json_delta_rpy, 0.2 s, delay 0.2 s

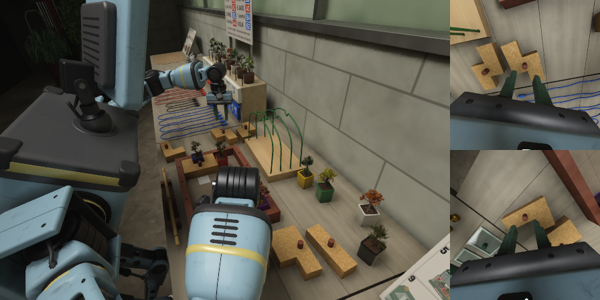R 386 -296 112, 0 0 -100, 54 84 0, 34. L 544 373 119, 1 -1 -100, -89 45 -1, 34. Base. Camera 293 -581 601, 21 80 -56, 95 -31 -8

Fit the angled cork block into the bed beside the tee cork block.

{"left": {"position": {"x": -0.6, "y": 0.2, "z": 0.0}, "rotation": {"roll": -0.4, "pitch": 0.1, "yaw": 0.3}}}
